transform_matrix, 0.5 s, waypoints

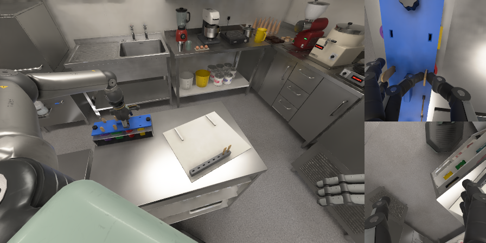R 378 -304 367, 0 0 -100, 0 100 0, 126, tips 0 -75 145, 23 74 147, 0 74 147, -23 74 147. L 496 565 116, 6 6 -100, -78 -62 -9, 1, tips 0 11 145, 23 -78 145, 0 -8 147, -23 -78 145. Base. Head 25 47. Camera 126 35 749, 61 29 -74, 43 -90 0
right matrix: -1.000 0.001 -0.001 0.378 0.001 1.000 0.000 -0.304 0.001 0.000 -1.000 0.367; gripper: 0.126; thumb: 0.000 -0.075 0.145; index: 0.023 0.074 0.147; middle: 0.000 0.074 0.147; ring: -0.023 0.074 0.147
left matrix: 0.622 -0.781 0.064 0.496 -0.783 -0.619 0.057 0.565 -0.005 -0.086 -0.996 0.116; gripper: 0.001; thumb: 0.000 0.011 0.145; index: 0.023 -0.078 0.145; middle: 0.000 -0.008 0.147; ring: -0.023 -0.078 0.145
base: 0.000 0.000 0.000
head: 0.443 0.824

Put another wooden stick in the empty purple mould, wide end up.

right matrix: -1.000 0.001 -0.001 0.377 0.001 1.000 0.001 -0.304 0.001 0.001 -1.000 0.367
left matrix: 0.622 -0.780 0.064 0.496 -0.783 -0.619 0.058 0.565 -0.005 -0.086 -0.996 0.116; gripper: 0.016; thumb: 0.000 0.017 0.144; index: 0.023 -0.097 0.134; middle: 0.000 -0.016 0.147; ring: -0.023 -0.094 0.136
head: 0.441 0.824
